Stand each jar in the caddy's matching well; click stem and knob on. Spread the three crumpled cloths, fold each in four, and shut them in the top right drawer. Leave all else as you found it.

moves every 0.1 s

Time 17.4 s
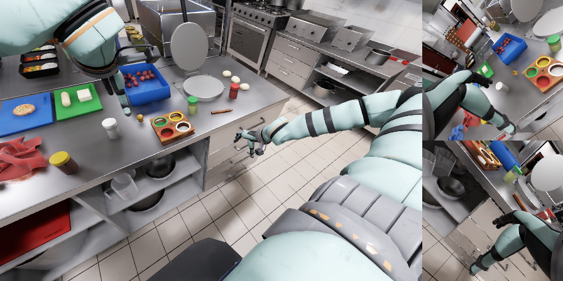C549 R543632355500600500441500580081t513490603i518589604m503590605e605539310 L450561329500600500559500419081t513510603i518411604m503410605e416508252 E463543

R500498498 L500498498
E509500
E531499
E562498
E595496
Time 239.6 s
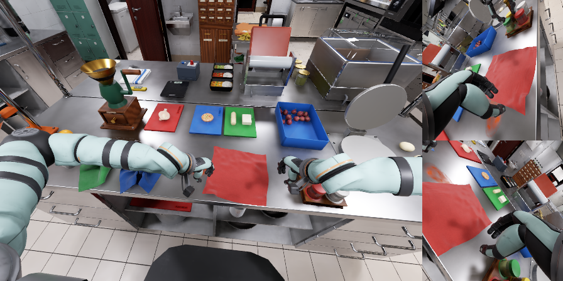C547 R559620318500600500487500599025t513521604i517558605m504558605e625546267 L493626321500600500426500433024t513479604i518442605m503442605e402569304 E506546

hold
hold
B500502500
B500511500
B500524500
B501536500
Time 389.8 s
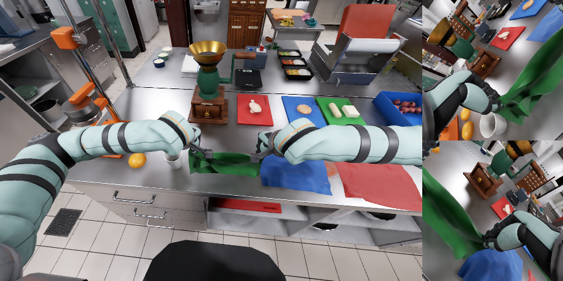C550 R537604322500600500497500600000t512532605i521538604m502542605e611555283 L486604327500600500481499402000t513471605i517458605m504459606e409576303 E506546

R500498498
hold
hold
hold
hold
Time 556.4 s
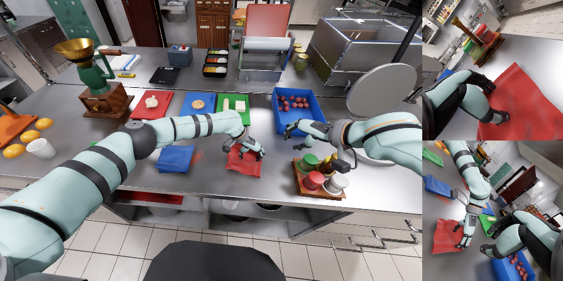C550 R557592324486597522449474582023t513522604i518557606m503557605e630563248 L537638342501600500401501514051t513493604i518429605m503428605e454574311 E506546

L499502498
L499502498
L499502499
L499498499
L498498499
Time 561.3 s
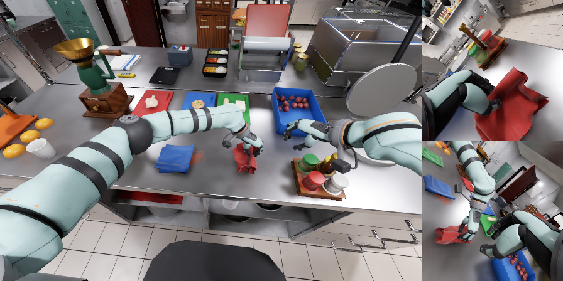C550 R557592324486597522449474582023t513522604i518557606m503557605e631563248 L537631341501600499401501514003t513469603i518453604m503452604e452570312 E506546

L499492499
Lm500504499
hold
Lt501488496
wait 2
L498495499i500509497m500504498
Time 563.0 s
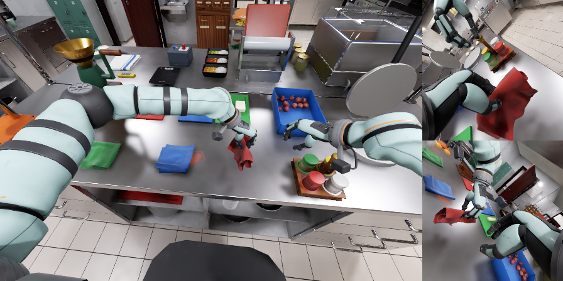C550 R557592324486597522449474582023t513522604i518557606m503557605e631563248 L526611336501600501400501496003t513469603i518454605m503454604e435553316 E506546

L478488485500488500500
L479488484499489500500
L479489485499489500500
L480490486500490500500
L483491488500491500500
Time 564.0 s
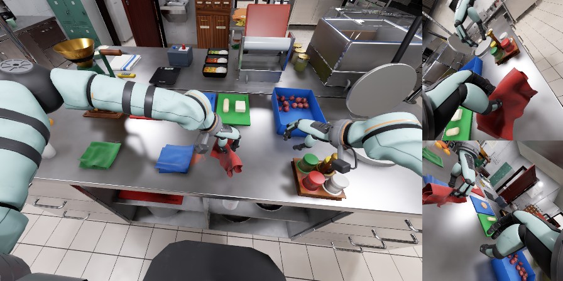C550 R557592324486597522449474582023t513522604i518557606m503557605e631563248 L512604327501600500404501471002t513469603i518454605m503454604e419540312 E506546

hold
hold
hold
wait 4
B499496496
B497487489
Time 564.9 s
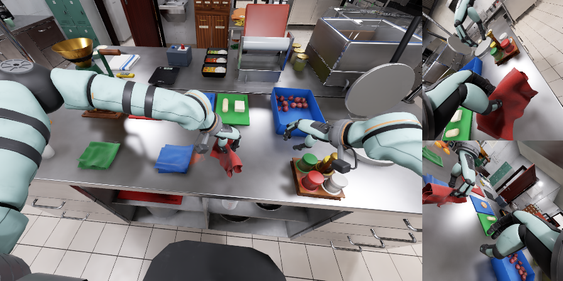C550 R558592324487597522449474582023t513522604i518557606m503557605e631563247 L513604327501600500404501471002t513469603i518454605m503454604e420540312 E506546

B494477481
B492468473
L507498496501500501500 B489459466
B487451460
B485446454
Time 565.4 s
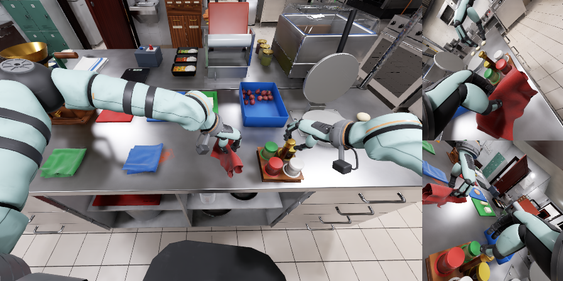C550 R558592324487597522449474582023t513522604i518557606m503557605e628563250 L513604326501600501404501471003t513469603i518454605m503454604e415540312 E506546

B483442450
B482438447
B482436445
B482435445
B482437446
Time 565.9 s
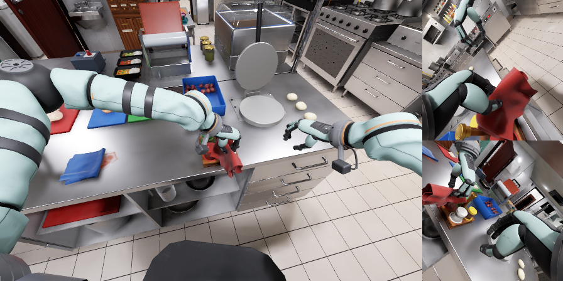C550 R557592324486597522449474582023t513522604i518557606m503557605e626563251 L512604326501600501404501471003t513469603i518454605m503454604e413540312 E506546

B482439449
B484443452
B486449457
B488456462
B490464469
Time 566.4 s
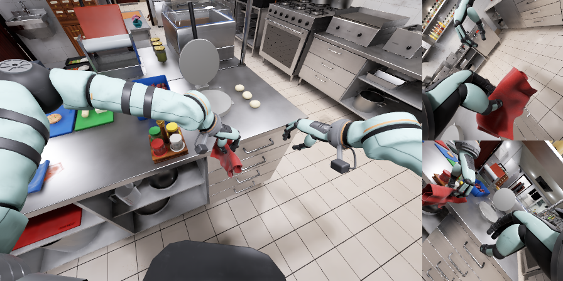C550 R556592325486597522449474582023t513522604i518557606m503557605e627564251 L511604327501600501404501471002t514469603i518454605m503454604e414540312 E506546

B493473477
B495482485
B498492493
hold
hold
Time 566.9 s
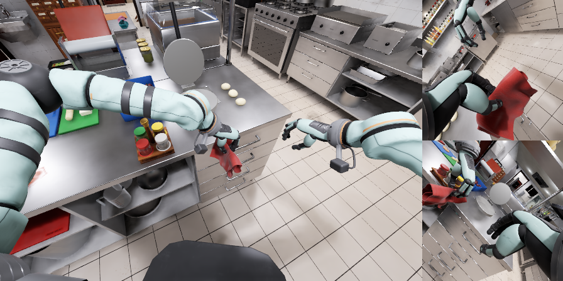C550 R557592325486597522449474582023t513522604i518557606m503557605e630564249 L512604327501600501404501471002t514469603i518454605m503454604e418540313 E506546

hold
hold
hold
hold
hold
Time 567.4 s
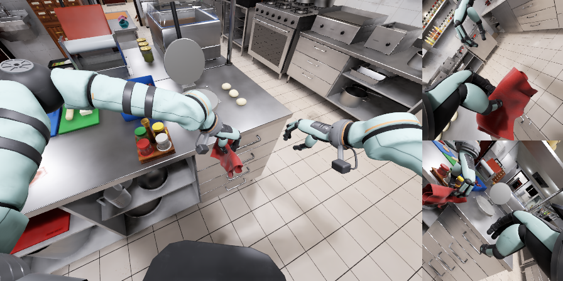C550 R557592324486597522449474582023t513522604i518557606m503557605e630563248 L512604327501600501404501471002t514469603i518454605m503454604e419540313 E506546

hold
hold
R499502499e500501501 L499503499e500507501
R500510499e502503502 L500510499e499519503
R500519499e502509504 L500518499e497529505
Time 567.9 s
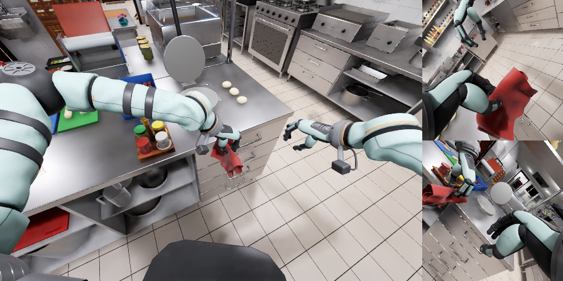C550 R557592323487597522449474582023t513522604i518557606m503557605e631561247 L512605325501600501404501471002t514469603i518454605m503454604e419541312 E506546

R499524500499500500500e502515504 L499524500499500500500e497535506
R499525500e502517504 L499525501e498534506
R499522500e502516503 L499522499e498530506
R499518499e502514503 L499518498e498526506
R499515498e502513503 L499515498e498523506
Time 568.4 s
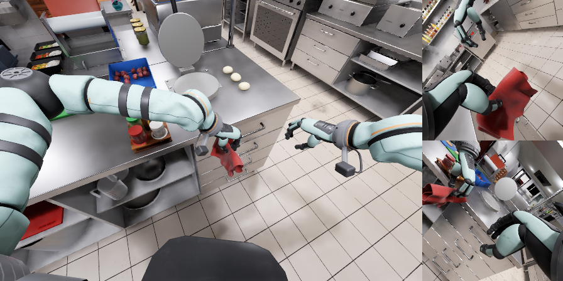C553 R557593318487597521449475582023t513522604i518557606m503557605e632556242 L512605320501600500404501471002t514469603i518454605m503454604e417545309 E506546

R499516498e502514503 L499516498e498525506
R499515498e502512503 L499516499e498525506
R499509498501500500500e502507503 L499509499501500500500e498520506
Re501502502 Le498512504
R499497498
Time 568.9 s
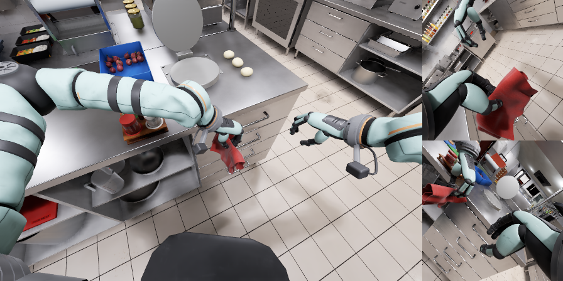C555 R556588312486597522449474582023t513522604i518557606m503557605e632550238 L511600314501600501404501471002t514469603i518454605m503454604e415546307 E506546

L499497498
hold
R499500499
hold
hold
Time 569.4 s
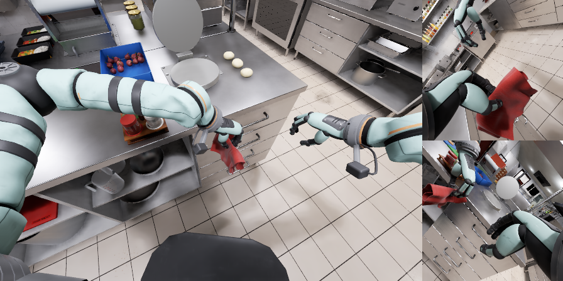C555 R556588312486597522449474582023t513522604i518557606m503557605e632550238 L511601315501600501404501471002t514469603i518454605m503454604e415546307 E506546

hold
hold
R499501501501500500500t500498500i500502500m500502500
R498505505503501501500t500493500i500507500m500507500
R497510511505501503500
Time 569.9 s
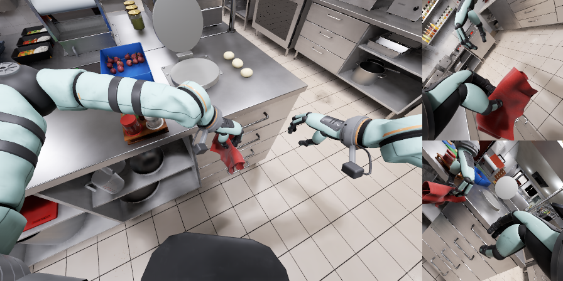C555 R556590314486596524449472582027t513520604i518559606m503559605e632552239 L511601315501600501404501471002t514469603i518454605m503454604e415546307 E506546

R496514517507502504500
R495519521509502504500
R495521523510502505500
R494522524511503506500
R494522524511503506500
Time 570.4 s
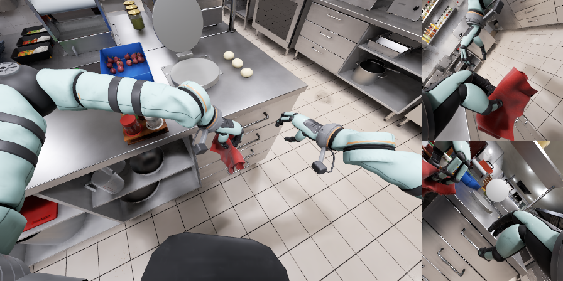C555 R553601327477588541457453577036t513515604i518564606m503564605e628574241 L511601314501600501404501471002t514469603i518454605m503454604e415546307 E506546

R494522524511503505500
R494522525511503505500
R494522525511502506500
R495523525510502506500
R495522524510502505500
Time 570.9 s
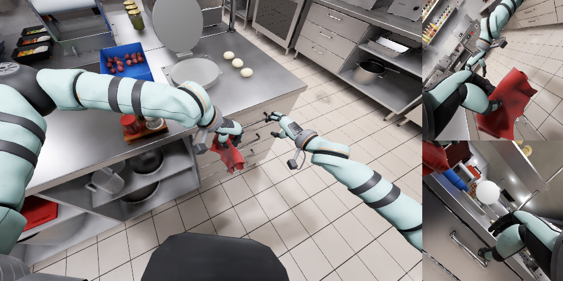C555 R551613341471577556465437569036t513515604i518564606m503564605e616596241 L511601314501600501404501471002t514469603i518454605m503454604e415546307 E506546

R494523524510502504500
R494523524509502504500
R494522523508502504500
R494520521507501503500
R495518518506500502500
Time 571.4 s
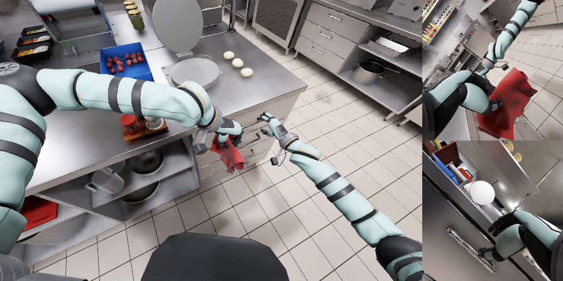C555 R547627355467564569472423558036t513515604i518564606m503564605e600609245 L511601314501600501404501471002t514469603i518454605m503454604e416546307 E506546

R496512512504500502500
R498506506
R499502502
hold
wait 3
R501499499
